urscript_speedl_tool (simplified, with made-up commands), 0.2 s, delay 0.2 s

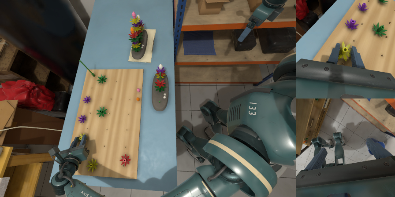R 404 481 472, 0 100 0, 74 0 68, 110. L -387 646 30, -20 64 74, 97 -1 26, 30. Base. Camera 681, -8 94 33, 100 9 0

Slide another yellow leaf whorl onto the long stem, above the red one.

right: speedl(in_tool([0.000, 0.000, 0.000, 0.00, 0.00, 0.00]), a=5)
right: rq_move(0)
left: speedl(in_tool([0.002, 0.000, -0.001, 0.00, 0.00, 0.00]), a=5)
left: rq_move(253)
set_base([0.000, 0.000, 0.00])
